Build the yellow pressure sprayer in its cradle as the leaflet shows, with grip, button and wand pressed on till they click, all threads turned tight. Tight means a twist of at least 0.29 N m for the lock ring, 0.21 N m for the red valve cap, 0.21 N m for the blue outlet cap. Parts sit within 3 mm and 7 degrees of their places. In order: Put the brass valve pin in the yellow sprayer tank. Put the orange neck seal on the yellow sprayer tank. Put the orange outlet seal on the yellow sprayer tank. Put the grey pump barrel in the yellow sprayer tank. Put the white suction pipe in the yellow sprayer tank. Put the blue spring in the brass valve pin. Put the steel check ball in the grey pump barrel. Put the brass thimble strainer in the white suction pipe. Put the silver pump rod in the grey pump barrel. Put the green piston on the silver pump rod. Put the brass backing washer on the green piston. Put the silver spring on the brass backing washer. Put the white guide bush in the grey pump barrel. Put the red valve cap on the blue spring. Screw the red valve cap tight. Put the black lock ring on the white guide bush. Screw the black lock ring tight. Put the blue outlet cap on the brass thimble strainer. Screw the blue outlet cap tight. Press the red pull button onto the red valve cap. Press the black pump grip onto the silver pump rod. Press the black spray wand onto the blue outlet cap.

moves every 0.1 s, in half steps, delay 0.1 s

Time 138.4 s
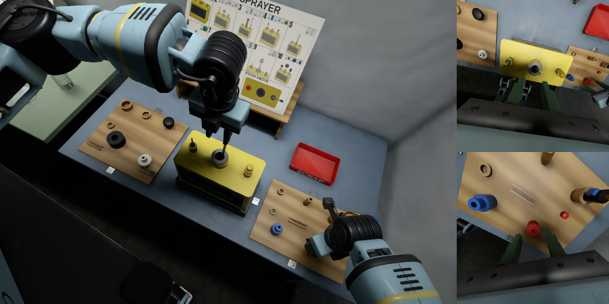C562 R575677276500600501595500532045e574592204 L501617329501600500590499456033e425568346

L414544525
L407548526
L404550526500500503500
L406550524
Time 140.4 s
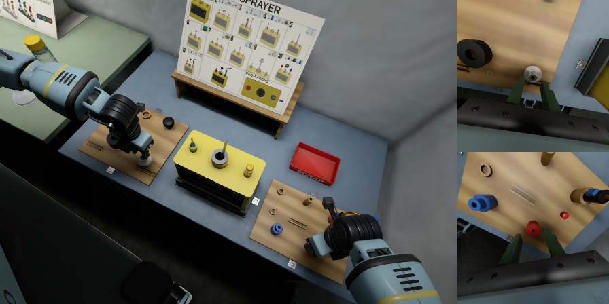C562 R575677276500600501595500532045e574592204 L439676346500600500589500455033e368596359

hold
hold
L500510500500498500500
L500522500
L501532499
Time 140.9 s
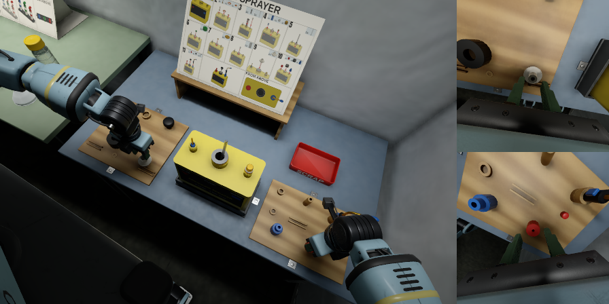C562 R575677276500600501595500532045e574592204 L439677346500600500590500456033e368596359

L501536499
L500532500
L500524500
L500512500
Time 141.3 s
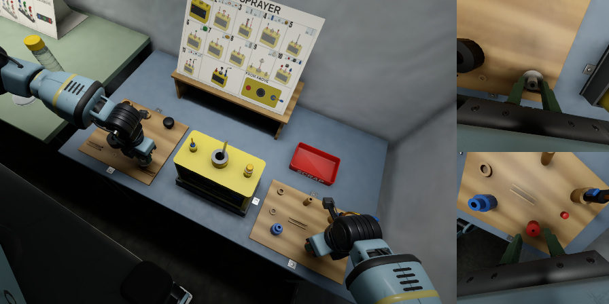C562 R575677276500600500595500532045e574592204 L439684346500600500590500456033e369600359

hold
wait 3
L500500500500500500481
hold
hold
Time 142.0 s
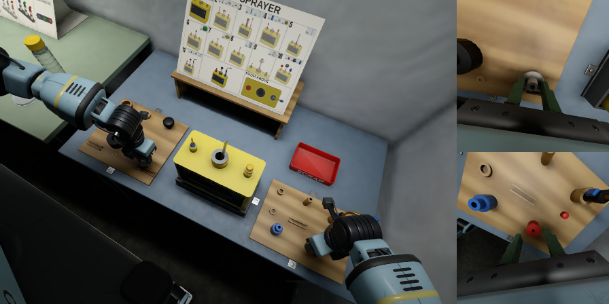C562 R575677276500600500595500532045e574592204 L439685346500600500590500456029e369601359

hold
hold
hold
L500484500
L500464500
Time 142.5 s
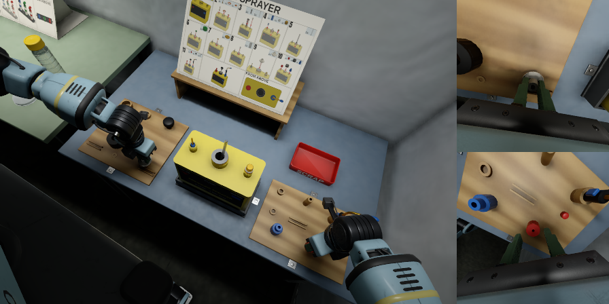C562 R575677276500600500595500532045e574592204 L439685346500600500590500456019e369601359

L503438500
L509418498e496454504
L516406496e504448504
L524402497e513450505
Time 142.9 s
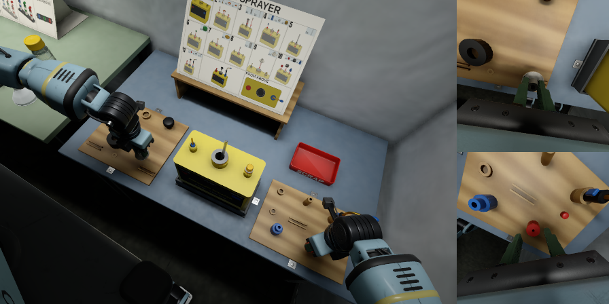C562 R575677276500600501595500532045e574592204 L441670346500600500590500456019e368595359

L533404494e524454505
L541406492e534454504
L551410491e547456503
L560416488e558456501
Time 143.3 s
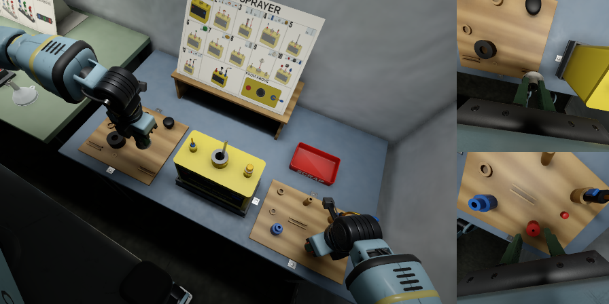C562 R575677276500600501595500532045e574592204 L447651345500600500590500456019e373584360

L567424487
L574428486
L577436486
L583436486
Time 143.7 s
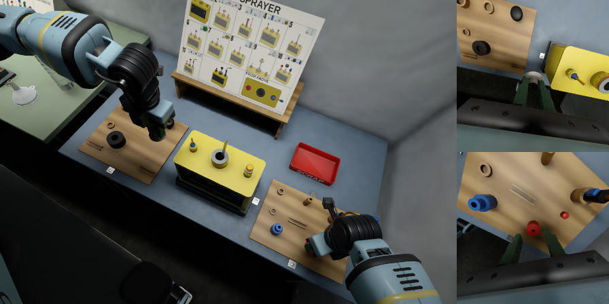C562 R575677276500600500595500532045e574592204 L463632341500600500590500456019e387576360

L584440485
L586442484
L586442484e582466468
L586440484
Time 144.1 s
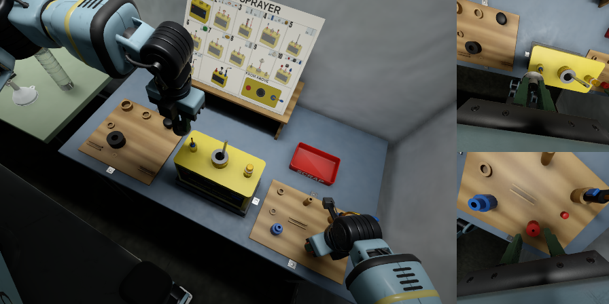C562 R575677276500600500595500532045e574592204 L482619338500600499590500456019e405569356

L584440485
L581444485
L574450486
L563462488
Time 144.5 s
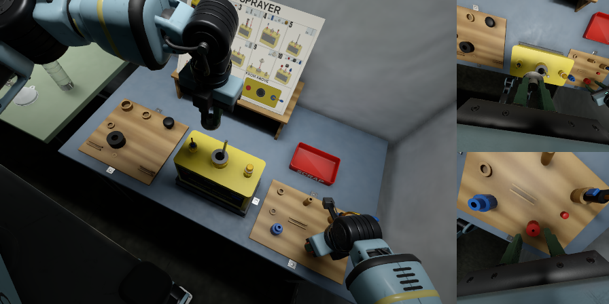C562 R575677276500600500595500532045e574592205 L499607334500600499590500456019e422563346

L544492492
L528518496
L513532499
L504532499
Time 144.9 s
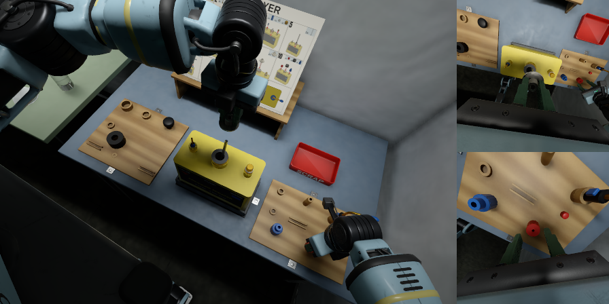C562 R575677276500600500595500532045e574592204 L508606333500600500590500456019e432562339

L500520500
hold
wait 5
L500502500
L499506499
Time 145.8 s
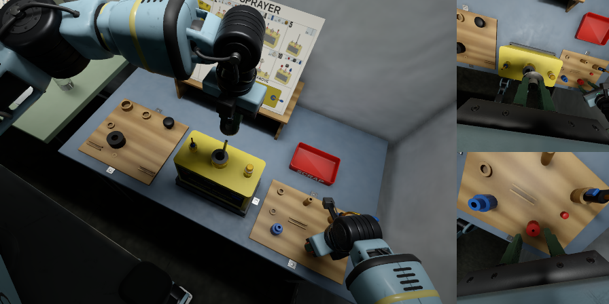C562 R575677276500600500595500532045e574592204 L508610333500600500590500456019e432564340

L499510496
L499510496
L499510496
L497510497
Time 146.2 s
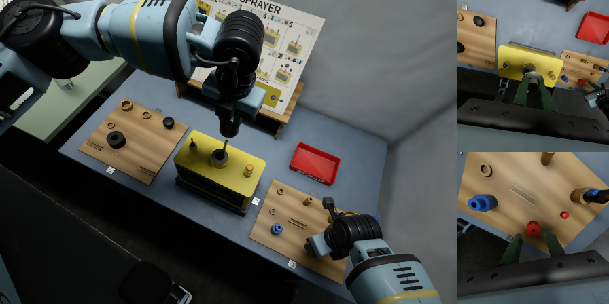C562 R575677276500600500595500532045e574592204 L508611332500600500590500456019e432565340

L497510497
L497508497
L499508496
L499510496
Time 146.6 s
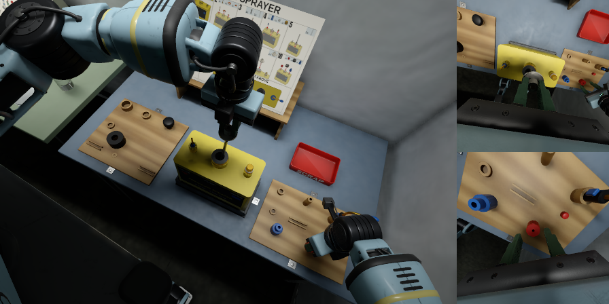C562 R575677276500600500595500532045e574592204 L507613331500600500590500456019e432566341

L499510496
L497508497
L497508497
L499510496
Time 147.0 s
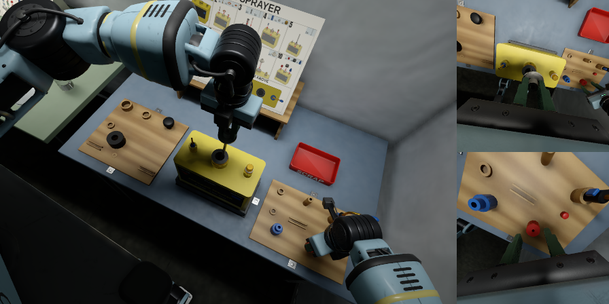C562 R575677276500600500595500532045e574592204 L507615330500600500590500456019e431567342

L500510497
L500510500
L500510500
L500510500
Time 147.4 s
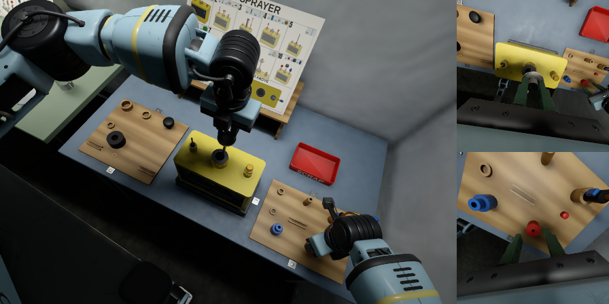C562 R575677276500600500595500532045e574592204 L507617330500600500590500456019e431568342

L500508500
L500504500
hold
hold
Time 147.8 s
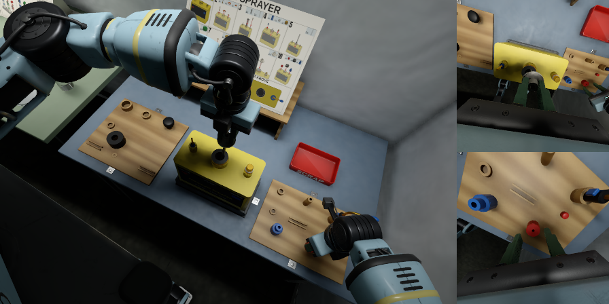C562 R575677276500600500595500532045e574592204 L507619330500600500590500456019e431569342

L493508495
L485516492
L482524492
L486532494e490508509
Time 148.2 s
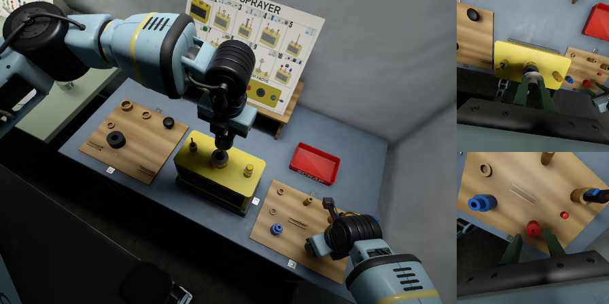C562 R575677276500600501595500532045e574592204 L505621329500600500590500456019e430570343

L493542495
L497546497
L500538500
L499524501
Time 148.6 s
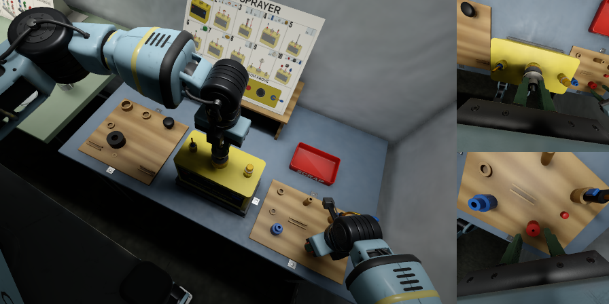C562 R575677276500600501595500532045e574592204 L504630328500600500590500456019e429573345

L500512500
hold
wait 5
R500502500 L500502500
R500508500 L500506500
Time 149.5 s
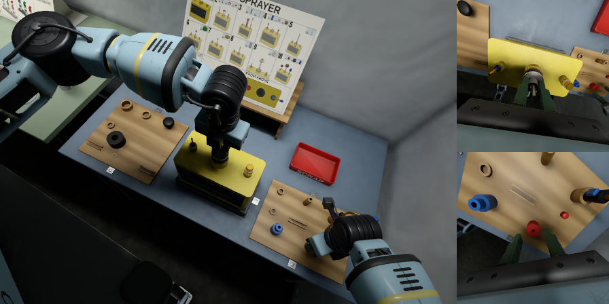C562 R575677276500600500595500532045e574592204 L504633328500600500590500456019e429575345

R500510500499500501500 L500508500
R500512500 L500510500
R500512500 L500510500
R500512497 L500510500
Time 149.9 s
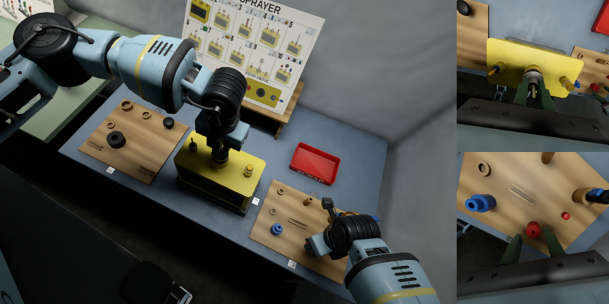C562 R575679276500600500595500532045e574593205 L504634328500600500590500456019e429575345

R500510497 L500508500
R500510500 L500508500
R500510500 L500510500
R500512500 L500510500
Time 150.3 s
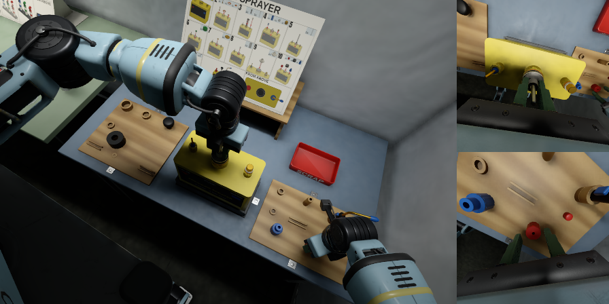C562 R575681275499600500595501532045e574593206 L504636328500600500590500456019e429576346

R500512500 L500506500
R499512501
R500510500
R500510500
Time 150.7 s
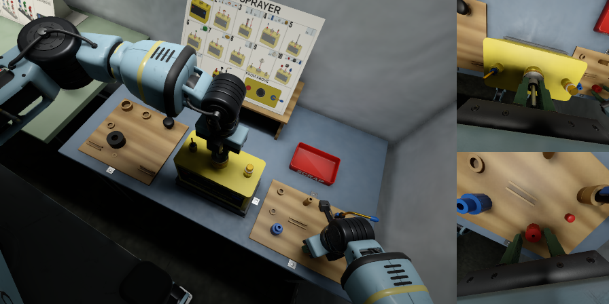C562 R575684275500600500595500532045e574594207 L504637328500600500590500456019e429577346

R500510500
R500512500
hold
R500504500
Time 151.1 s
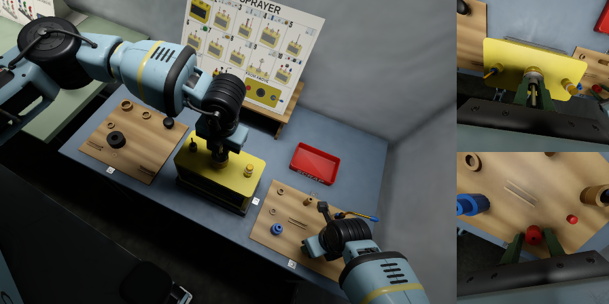C562 R575686275500600500595500532045e574595207 L504637328500600500590500456019e429577346

hold
hold
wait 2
R500500500500500500460 L500502500500500500512
R500500500500500500460
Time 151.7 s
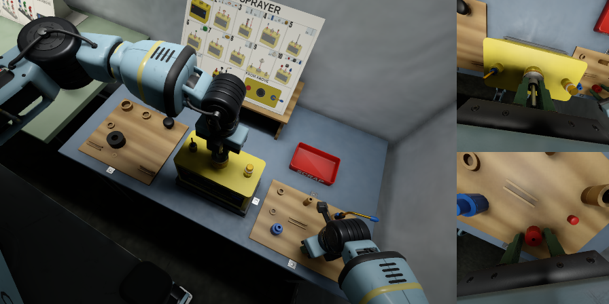C562 R575686275500600500595500532045e574595208 L504637328500600500590500456019e429577346

R500500500500500500460
hold
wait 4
R500482500 L500482500
R496464501 L500462500
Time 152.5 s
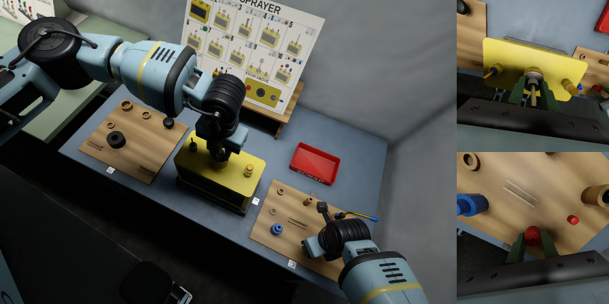C562 R575686275500600500595500532031e574595208 L504638328500600500590500456031e429577346

R479446506 L500436500
R457436512499498499500e501476499 L499420501500500500540
R436434519 L494420503
R420438522499498501500 L486438505500498500500
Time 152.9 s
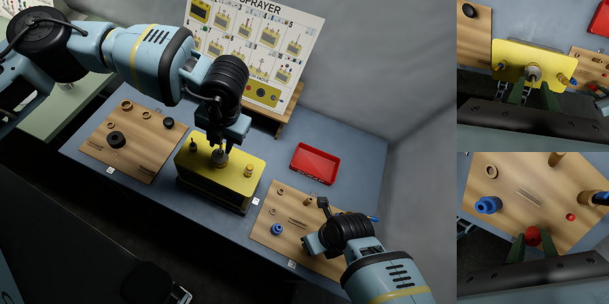C562 R571676277500600500595500532031e574592206 L504625328500600500590500456039e428571345

R413440523499498501500 L467472514500490500500
R414440525500498500500 L447502522501480501500
R414442525500498500500e501478543 L428526531500470500500e429500535
R414442528499496501500 L415536535500464500500
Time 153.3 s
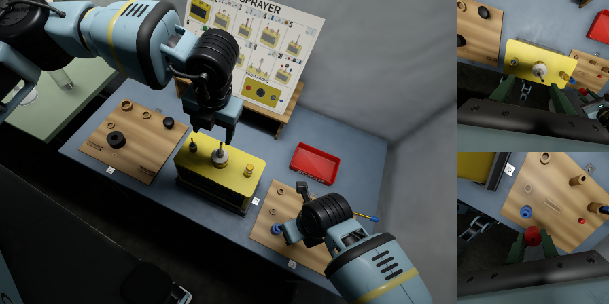C562 R553662282501600500594500534031e574589211 L497618331500600500593500463071e422567348

R417440531 L406542537500460500500
R417440533500498500500 L406544537499460501500
R421440538500498500500 L406544537499462501500
R423442544e483466581 L408542536500462500500
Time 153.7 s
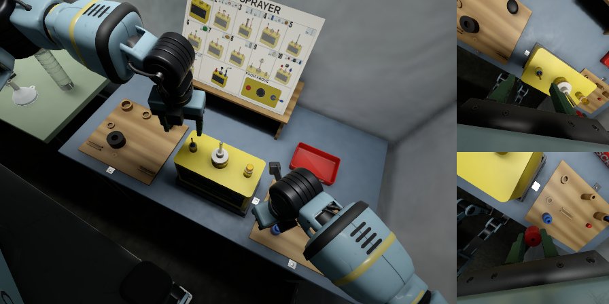C562 R534649289501600500593500536031e574584224 L478626339501600500600500491071e402569356

R426442549501498501500e475458582 L408542539500462500500
R427442551500498500500 L408542539500460500500
R430442557500498500500 L406542537500460503500e411516501
R434444561500496500500 L408542536500462503500e408514495
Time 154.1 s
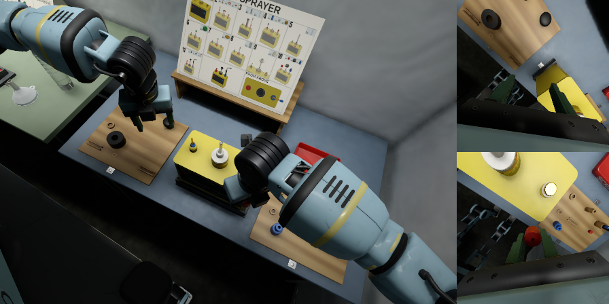C562 R518637299501600500593500537031e569576242 L458635347501600500598499520071e381574360

R438444565 L409540537500462500500
R441444568 L408542539500462500500
R440444571501498501500 L408542539500462500500
R440446571e439468564 L409544534500462500500
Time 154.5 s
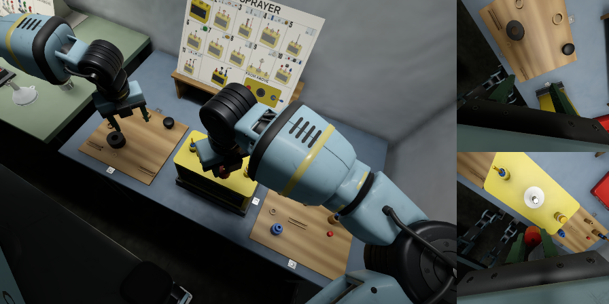C562 R504624313500600499592500539031e559569259 L437645356500600500588500547071e361579358

R442448570500498500500 L414552533500460500500
R443454571501496499500 L421558532501462501500
R449480563 L438566524501474501500
R458506552 L460568518500486500500
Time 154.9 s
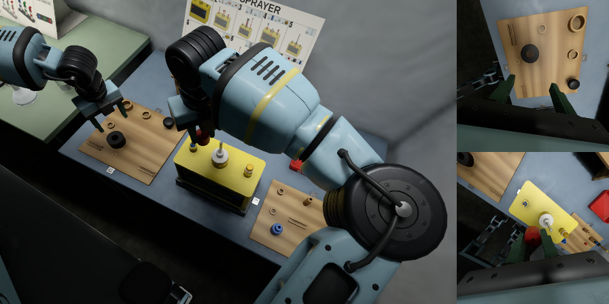C562 R492613328500600499591500541031e545563274 L418656363500600500571500571071e344585352

R473538536 L475570512e490520495
R485562519e485526519 L486570508e504520502
R494574508e498530510 L494558503e510518505
R499570501 L497540500e510510505
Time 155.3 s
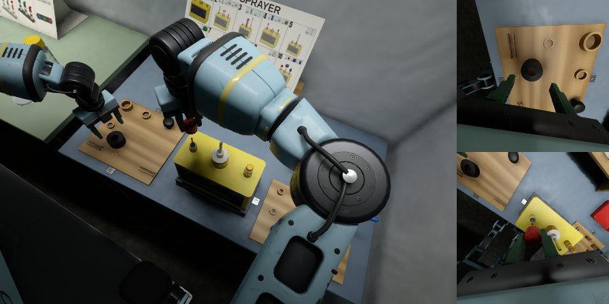C562 R485618336500600499591500541031e537567281 L412669366500600500566500575071e341590350

R500556500 L500520500e506504503
R500538500 Le500504500
R499520499
hold
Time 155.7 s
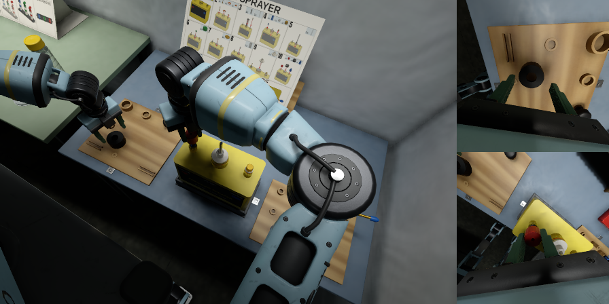C562 R485632337500600500591500541031e538572282 L412677366500600500566500575071e343592351

R501500499 L500500500
hold
hold
hold
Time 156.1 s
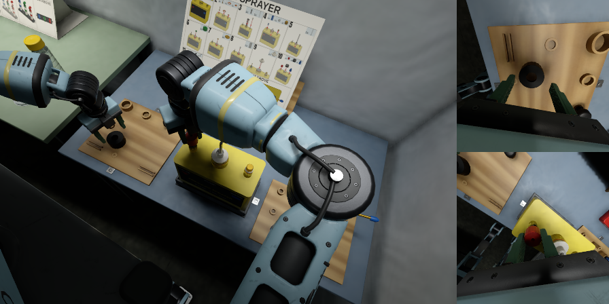C562 R485633337500600500591500541031e538573282 L412677366500600500566500575071e342592351

hold
R500502500
R501506501
R501510501
R500512500
R500512500
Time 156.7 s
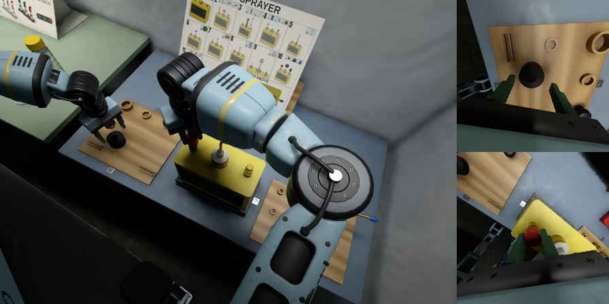C562 R485634337500600500591500541031e538573282 L412677366500600500566500575071e342592351

R500510500
R500510500
R500512500
R500512500
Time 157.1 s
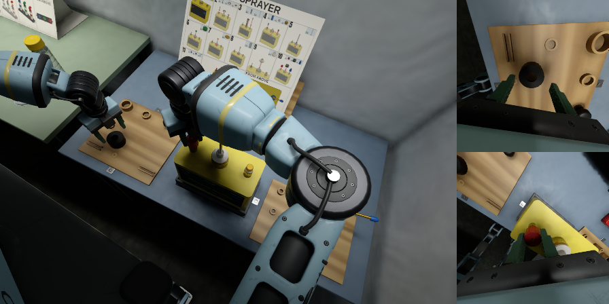C562 R485637337500600500591500541031e538575282 L412677366500600500566500575071e342592351

R500510500
R500510500
R500510500
R500500500
